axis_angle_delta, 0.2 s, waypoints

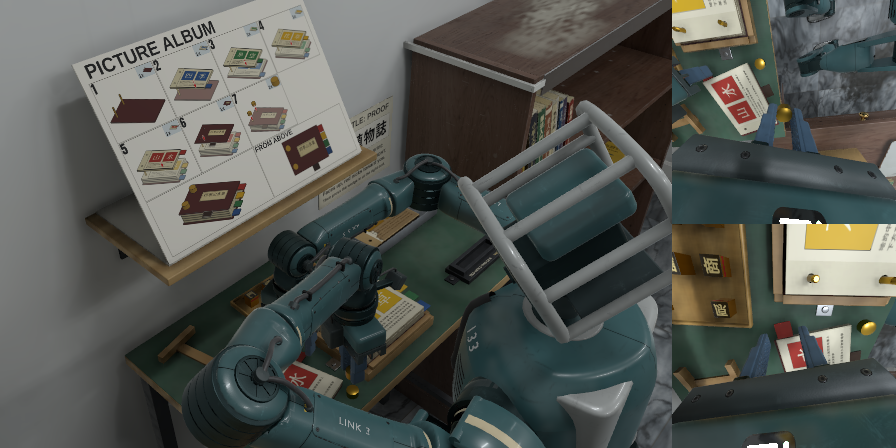R 448 18 42, 0 -1 -100, -100 -8 1, 40. L 289 93 147, -1 0 -100, -87 49 1, 21. Base. Camera -75 708 970, 43 -67 -61, -84 -54 0

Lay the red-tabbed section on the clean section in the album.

right position: 0.0 0.0 -0.2
left position: 0.0 0.0 0.0; gripper: 0.0
base: 0.0 0.0 0.0
